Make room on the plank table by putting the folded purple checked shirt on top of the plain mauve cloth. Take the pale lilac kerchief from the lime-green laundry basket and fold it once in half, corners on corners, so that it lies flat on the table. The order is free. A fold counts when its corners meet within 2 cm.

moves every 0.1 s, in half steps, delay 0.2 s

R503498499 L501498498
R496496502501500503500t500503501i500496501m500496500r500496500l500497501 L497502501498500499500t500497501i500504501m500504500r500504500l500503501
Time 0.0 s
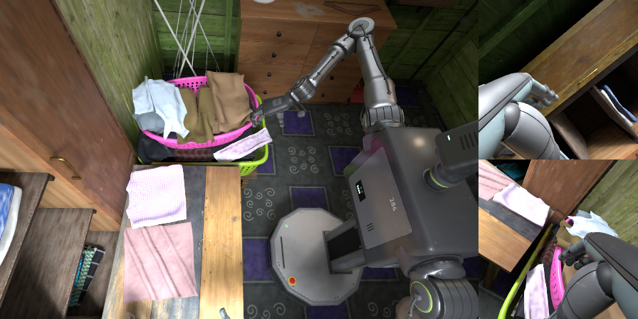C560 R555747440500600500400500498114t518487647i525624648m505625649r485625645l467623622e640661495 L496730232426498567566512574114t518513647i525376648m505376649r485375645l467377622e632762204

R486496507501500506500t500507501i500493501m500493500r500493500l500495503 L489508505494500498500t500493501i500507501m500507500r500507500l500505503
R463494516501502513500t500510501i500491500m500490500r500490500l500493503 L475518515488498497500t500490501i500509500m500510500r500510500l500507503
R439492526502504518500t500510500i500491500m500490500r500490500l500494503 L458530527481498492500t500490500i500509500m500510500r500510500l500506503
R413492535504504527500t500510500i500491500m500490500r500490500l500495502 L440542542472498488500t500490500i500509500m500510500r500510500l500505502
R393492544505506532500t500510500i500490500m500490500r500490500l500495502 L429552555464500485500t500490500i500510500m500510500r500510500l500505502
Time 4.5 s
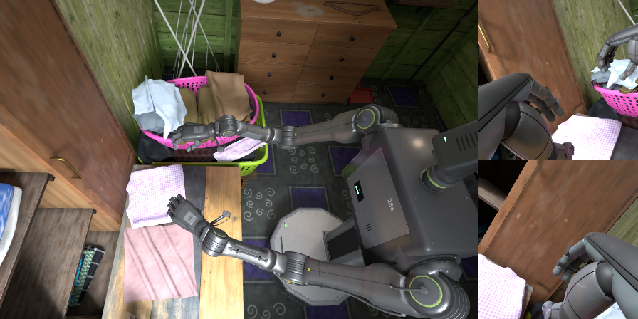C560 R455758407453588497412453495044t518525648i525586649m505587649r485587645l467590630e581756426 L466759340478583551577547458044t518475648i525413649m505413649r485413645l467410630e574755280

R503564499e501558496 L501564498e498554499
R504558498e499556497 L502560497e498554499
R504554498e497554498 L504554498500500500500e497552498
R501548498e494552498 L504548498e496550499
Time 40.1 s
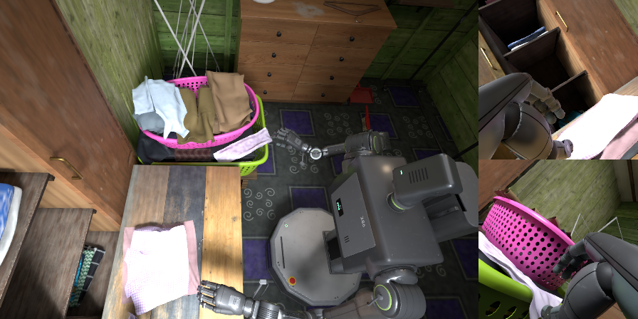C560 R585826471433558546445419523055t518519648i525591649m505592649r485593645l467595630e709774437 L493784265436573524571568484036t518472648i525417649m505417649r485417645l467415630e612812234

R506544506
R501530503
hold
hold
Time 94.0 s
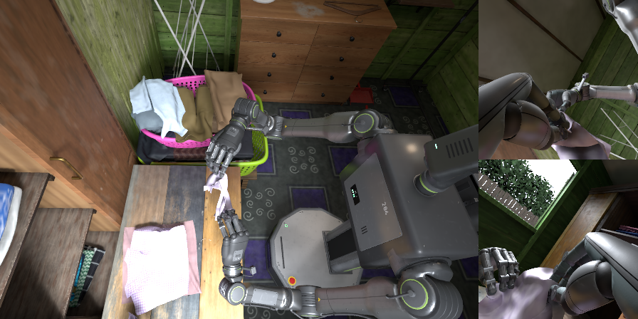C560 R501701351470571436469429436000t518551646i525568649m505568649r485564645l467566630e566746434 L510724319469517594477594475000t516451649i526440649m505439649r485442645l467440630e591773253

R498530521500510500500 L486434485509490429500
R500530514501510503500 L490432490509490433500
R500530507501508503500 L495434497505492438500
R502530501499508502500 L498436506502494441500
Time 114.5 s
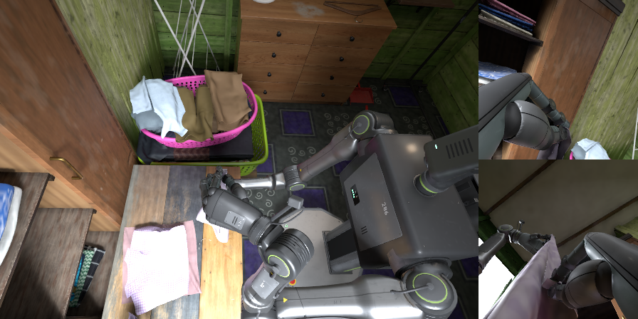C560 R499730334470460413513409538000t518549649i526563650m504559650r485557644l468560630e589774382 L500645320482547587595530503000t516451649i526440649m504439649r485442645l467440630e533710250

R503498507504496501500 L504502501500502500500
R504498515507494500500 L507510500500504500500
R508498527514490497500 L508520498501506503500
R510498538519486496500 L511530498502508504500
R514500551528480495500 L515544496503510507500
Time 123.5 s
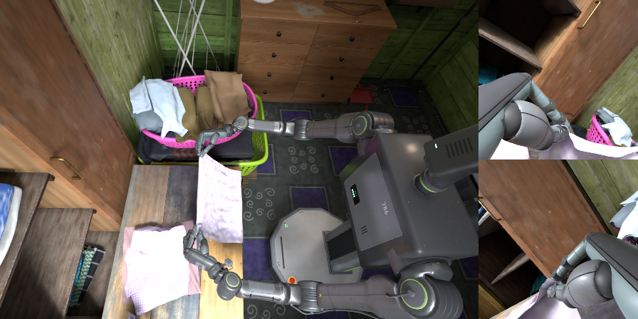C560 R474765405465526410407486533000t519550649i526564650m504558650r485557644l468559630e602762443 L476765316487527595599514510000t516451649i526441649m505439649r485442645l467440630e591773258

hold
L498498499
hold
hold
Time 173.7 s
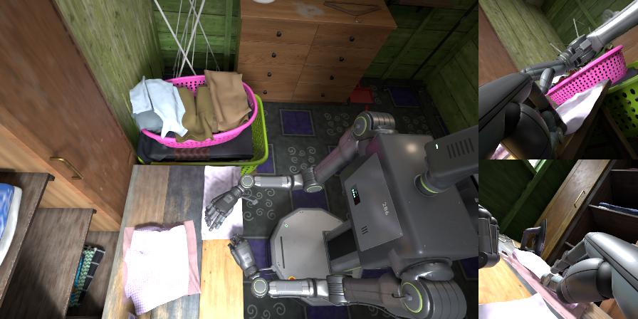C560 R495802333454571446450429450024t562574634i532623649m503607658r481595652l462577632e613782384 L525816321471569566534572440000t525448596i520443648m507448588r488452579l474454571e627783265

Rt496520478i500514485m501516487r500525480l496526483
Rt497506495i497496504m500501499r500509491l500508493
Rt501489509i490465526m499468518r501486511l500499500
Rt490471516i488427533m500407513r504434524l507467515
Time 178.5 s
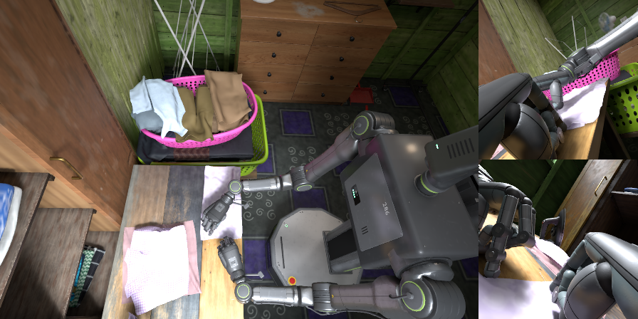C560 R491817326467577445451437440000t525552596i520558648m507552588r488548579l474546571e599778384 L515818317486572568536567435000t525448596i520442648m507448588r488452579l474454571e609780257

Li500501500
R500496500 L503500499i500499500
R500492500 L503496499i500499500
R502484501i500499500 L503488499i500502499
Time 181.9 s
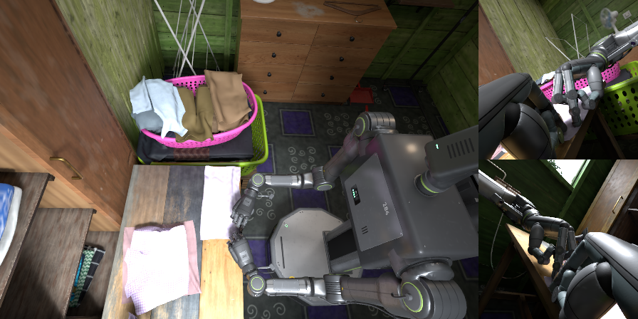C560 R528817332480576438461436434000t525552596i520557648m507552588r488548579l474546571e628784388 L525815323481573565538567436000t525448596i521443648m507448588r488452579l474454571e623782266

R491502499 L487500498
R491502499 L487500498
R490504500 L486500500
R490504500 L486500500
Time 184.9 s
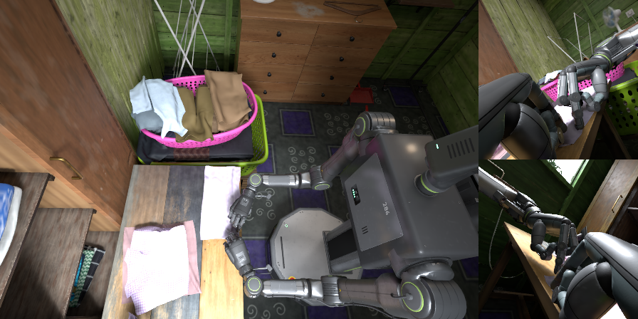C560 R525817332480576438461436434000t525552596i520562650m507552588r488548579l474546571e625783388 L522815321480573565539567437000t525448596i521443648m507448588r488452579l474454571e621782264

R503498499i501493498 L501514498
R502492501i501494498
R502480501i501494498
R499470502i501495498
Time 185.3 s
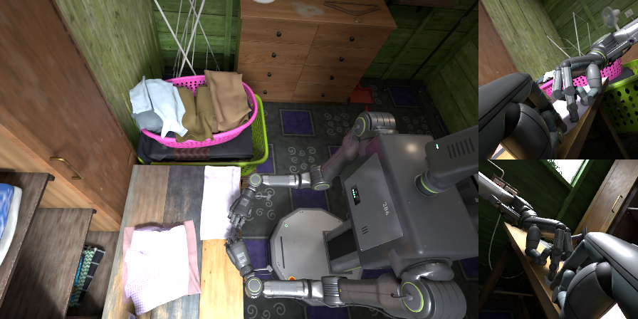C560 R525817332480576438461436434000t525552596i520557648m507552588r488548579l474546571e625783388 L522817321480573565539567437000t525448596i520443648m507448588r488452579l474454571e621782263

R483462500502504501500i500499500
R463464501502508501500i499503501
R434468501503514502500
R412476501503518502500i500503501
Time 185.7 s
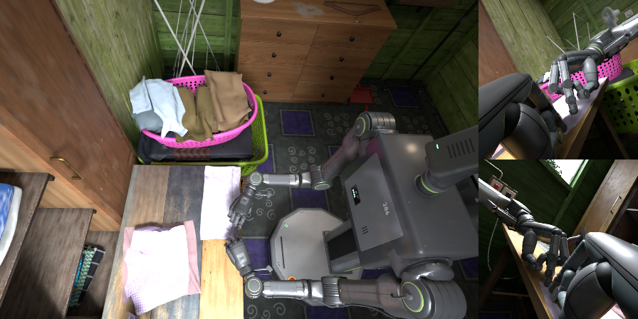C560 R523812332478576439460436434000t525552596i521554647m507552588r488548579l474546571e624783388 L522817321481573565539567437000t525448596i520443648m507448588r488452579l474454571e621782263

R397486498503518502500
R395494494503514502500
R399504489503510502500
R405510487
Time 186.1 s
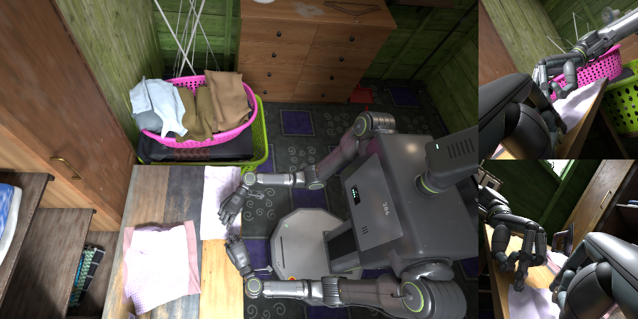C560 R507809332473577442455437437000t525552596i521557648m507552588r488548579l474546571e613782388 L522817321481573565539567437000t525448596i520443648m507448588r488452579l474454571e621782263

R424518487
R442524490
R466528494
R482526498
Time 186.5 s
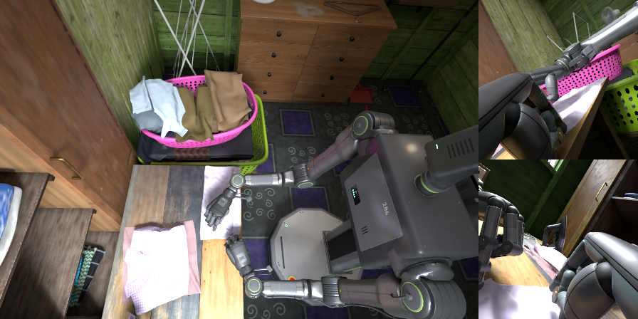C560 R493812330471577443454437437000t525552596i521557648m507552588r488548579l474546571e600778388 L522817321481573565539567437000t525448596i520443648m507448588r488452579l474454571e621782263

R493520500
R497516501
R494508501 Li500501499
R492504502
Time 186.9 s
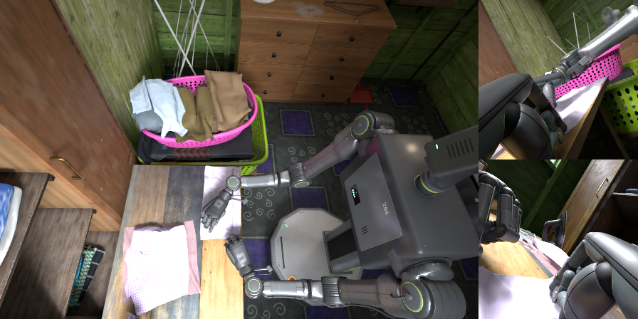C560 R491816329471577444454437438000t525552596i521557648m507552588r488548579l474546571e597777388 L522817321480573565539567437000t525448596i520442648m507448588r488452579l474454571e621782263

R488498499 L502502501i500502499
R488498499 Li501504498
R491498499i499500500 Li501506498
R493498500 Li501508497
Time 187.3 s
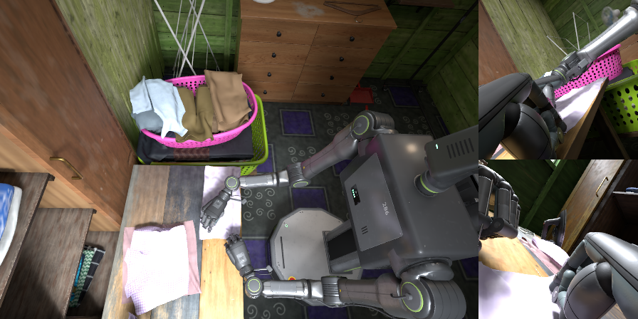C560 R489817329471577444454437438000t525552596i521557648m507552588r488548579l474546571e595776388 L522817321480573565539567437000t525448596i520442648m507448588r488452579l474454571e621782264

Li501509497
Li502510496
Li502510496
Li502511495
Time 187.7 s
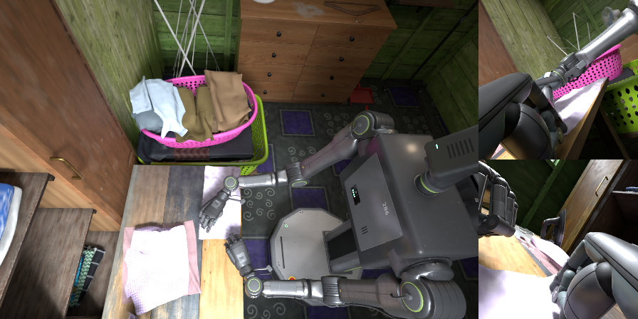C560 R488817329471577444454437438000t525552596i520557648m507552588r488548579l474546571e594776388 L522817321480573565539567437000t525448596i521446647m507448588r488452579l474454571e621782264

Li501509496
Li502509496
hold
R500498500
R497498501
R494498501 Li498506497
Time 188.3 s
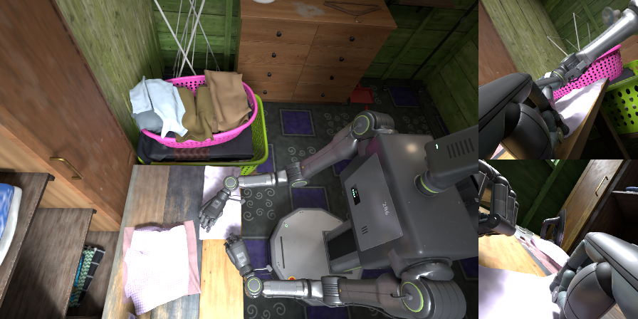C560 R488817329471577444454437438000t525552596i520557648m507552588r488548579l474546571e594776388 L522817321480573566539567437000t525448596i525450646m507448588r488452579l474454571e620782264

R493498500
R491498499 Li498506497
hold
R496494499 Li501508496
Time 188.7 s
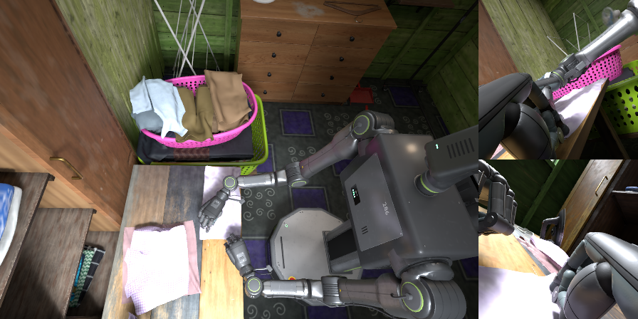C560 R487817329471577444454437438000t525552596i520557648m507552588r488548579l474546571e592775388 L522817321481573566539567437000t525448596i523450646m507448588r488452579l474454571e621782264

R498486499 Li501507497
R502474501 Li499504498
R505462503
R507454507 Li500505498
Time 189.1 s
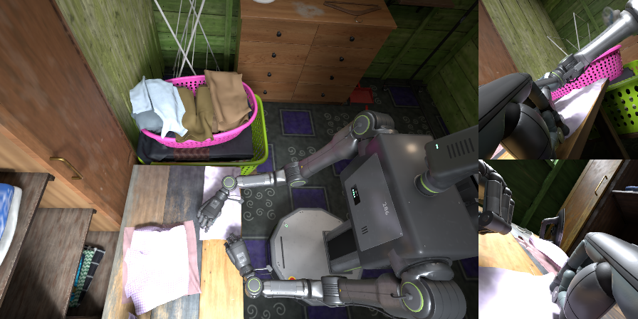C560 R486816329471577444454437438000t525552596i520557648m507552588r488548579l474546571e592775388 L522817321481573566539567437000t525448596i522450645m507448588r488452579l474454571e621782264

R507452507 Li499502498
R507458507 Li499502499
R507474504 Li500504498
Li499502499
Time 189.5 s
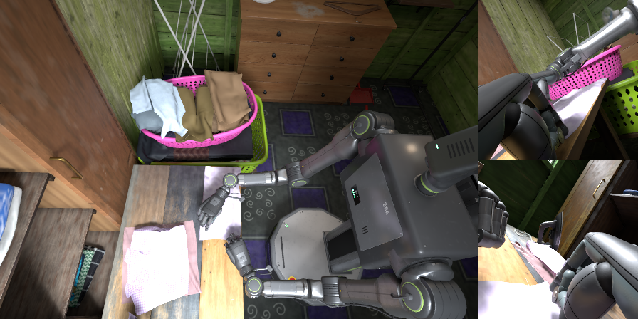C560 R487809330471577444454437437000t525552596i520557648m507552588r488548579l474546571e594776389 L522817321481573565539567437000t525448596i522449646m507448588r488452579l474454571e621782264

R502496501 Li499503498
hold
Li500505498
Li500506498
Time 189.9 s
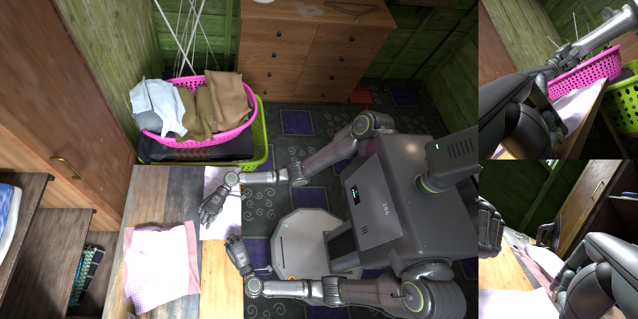C560 R487806331471577444454437438000t525552596i520557648m507552588r488548579l474546571e594776389 L522817321481573565539567437000t525448596i521449645m507448588r488452579l474454571e621782264

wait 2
L501504498i500504498
L501498498
L504492498i499502498
L505482496i498500499
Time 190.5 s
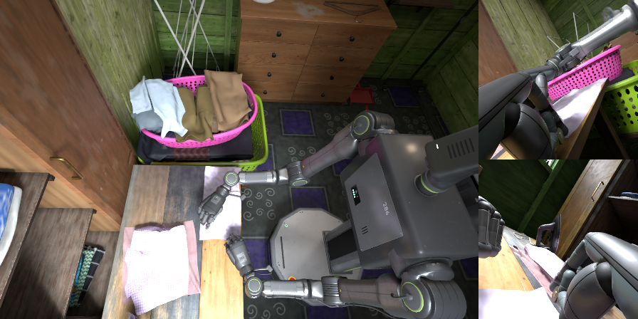C560 R487806331471577444454437438000t525552596i520557648m507552588r488548579l474546571e594776389 L522817321481573565539567437000t525448596i522450646m507448588r488452579l474454571e621782264

L505470496
L503458488501498503500i498495503
L501450477502496504500i498494503
L499444458504492508500i499495502
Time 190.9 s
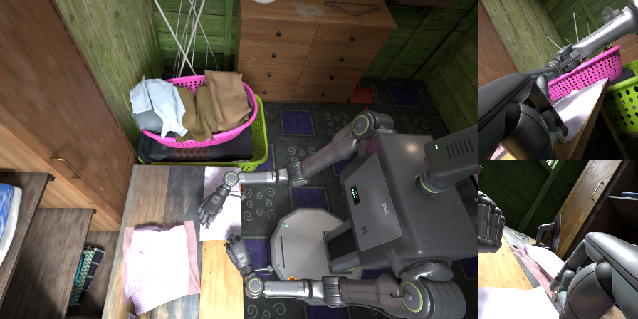C560 R487806331471577444454437438000t525552596i520557648m507552588r488548579l474546571e594776389 L522814320480573565539567437000t525448596i522449645m507448588r488452579l474454571e622782264

L498442446506486509500
L498448443506486509500
L498458453506486509500
L498472467i500501500
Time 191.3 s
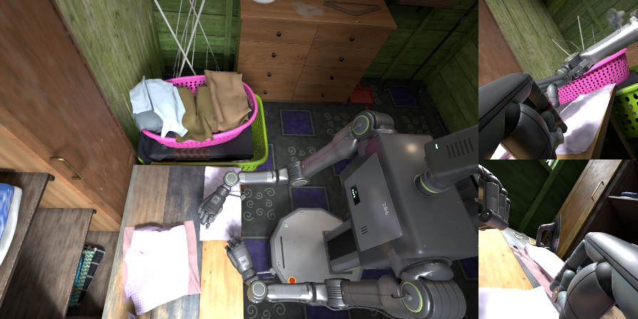C560 R487806331471577444454437438000t525552596i520557648m507552588r488548579l474546571e594776389 L522805314474571565540569440000t525448596i521443648m507448588r488452579l474454571e626783259

hold
L500492493i500500501
hold
hold
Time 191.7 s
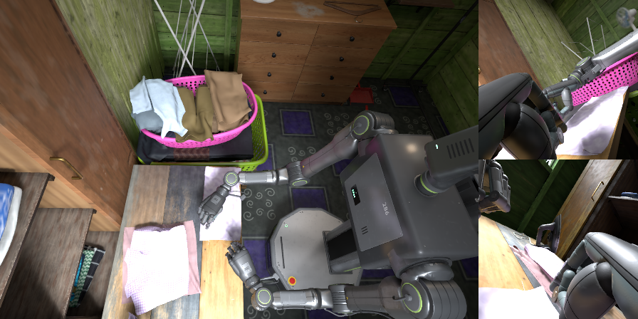C560 R487806331471577444454437438000t525552596i520557648m507552588r488548579l474546571e594776389 L521800309469569565540572443000t525448596i521444648m507448588r488452579l474454571e628783256

hold
R503496521500504500500 L505488489499496502500
R505494547500508500500 L508478474501492503500
R507492582499516502500 L513460456501488503500
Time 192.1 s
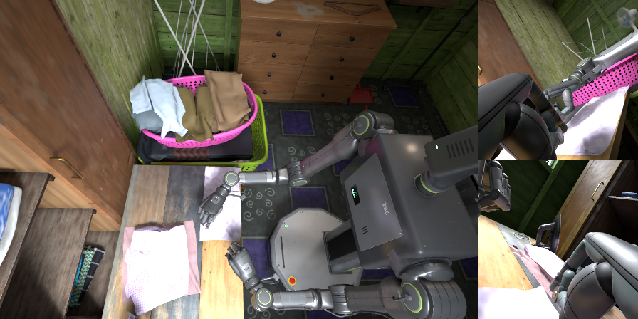C560 R487806331471577444453437438000t525552596i520557648m507552588r488548579l474546571e595776390 L521800308469569565540572443000t525448596i521443648m507448588r488452579l474454571e628783256

R509490608499520502500 L518448442501484503500
R511488623498524503500 L522440432501482503500
R511488630499526502500 L522438428499480504500
R510496632499526502500 L526436423499478504500
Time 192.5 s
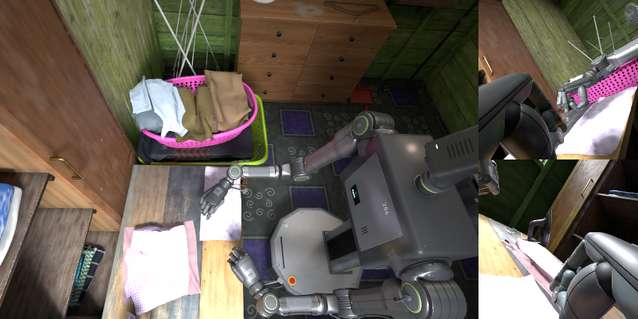C560 R488805347465577447448437443000t525552596i520557648m507552588r488548579l474546571e601778399 L523793300463569562544572447000t525448596i521443648m507448588r488452579l474454571e635784250

R508506631499528502500 L528434420499476504500
R506516630499528502500 L532434413499474504500
R507522628499528502500 L533434411501474506500
R505526622500528500500 L534438414501474506500
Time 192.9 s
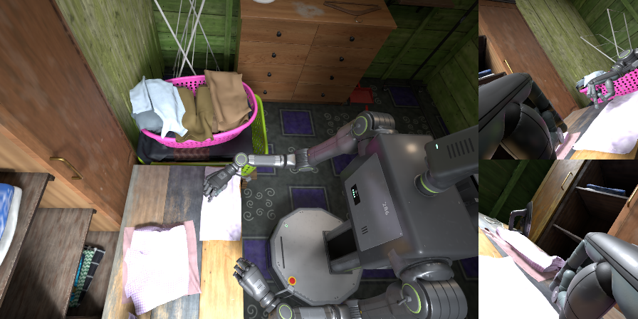C560 R488806369457576452440436452000t525552596i520557648m507552588r488548579l474546571e608777413 L527782286453568556549573452000t525448596i521443648m507448588r488452579l474454571e644783240

R505530610500526500500 L530444424501476506500
R503534582 L523460445501482503500
R504536551502512501500 L512476467
R502534526
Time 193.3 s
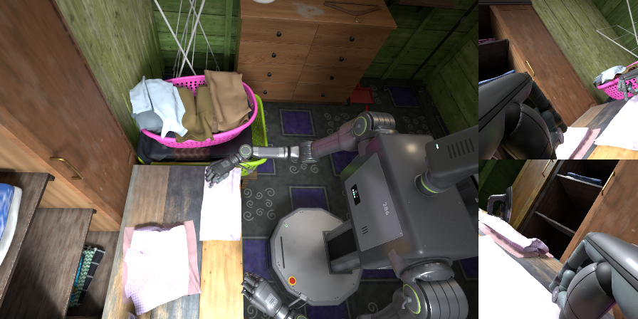C560 R489810388450576458434436461000t525552596i520557648m507552588r488548579l474546571e613776422 L532773273445567550553574459000t525448596i521443648m507448588r488452579l474454571e653779227

R500530510
R501522503500500500500
R500514500
R498508499
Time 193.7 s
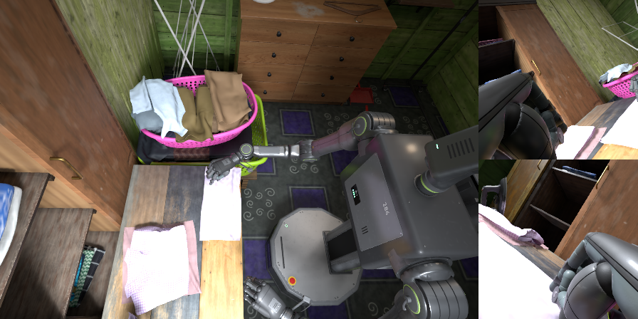C560 R488816391449576460433436462000t525552596i520557648m507552588r488548579l474546571e613776423 L532772271444567549554574460000t525448596i521443648m507448588r488452579l474454571e654779226

R495504497
R492502494
R490500493
R488500492
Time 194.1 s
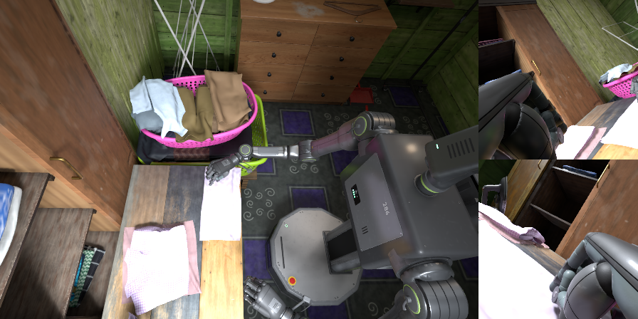C560 R488817391449576459433436462000t525552596i520557648m507552588r488548579l474546571e612776422 L532772271444567549554574460000t525448596i521443648m507448588r488452579l474454571e654779226

R487500491
R488500492
R492500494i500499500
R495500497
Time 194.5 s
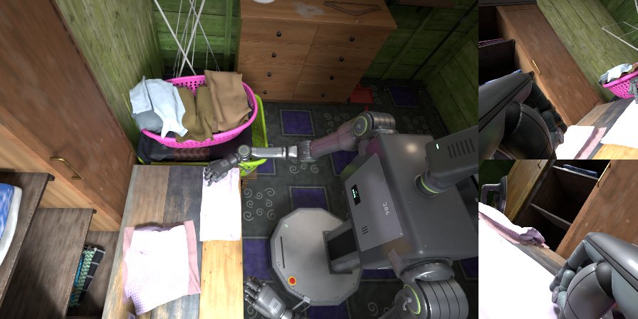C560 R486817389449576459433436462000t525552596i520557648m507552588r488548579l474546571e610775421 L532772271444567549554574460000t525448596i521443648m507448588r488452579l474454571e654779226

hold
hold
hold
R502498501
